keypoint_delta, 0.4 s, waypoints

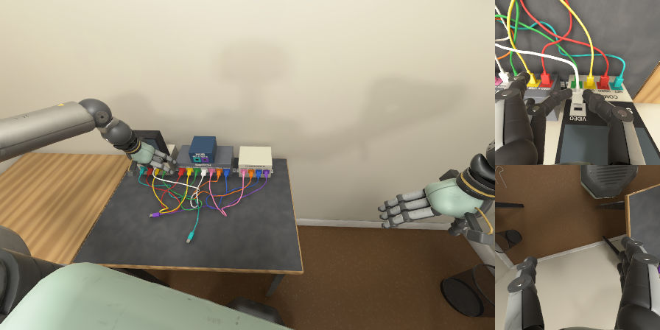R 414 427 195, 0 100 0, -97 0 25, 126, tips 0 -75 145, 23 74 147, 0 74 147, -23 74 147. L -385 578 511, 4 96 27, -100 2 9, 14, tips 0 17 144, 23 -78 145, 0 -15 146, -23 -78 145. Base. Camera 702, 0 75 67, 100 0 0

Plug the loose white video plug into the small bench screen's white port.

R500500500i500500500m500500500r500500500 L497497518517501496490501499t500482492i500500500m500529485r500500500 B500500500
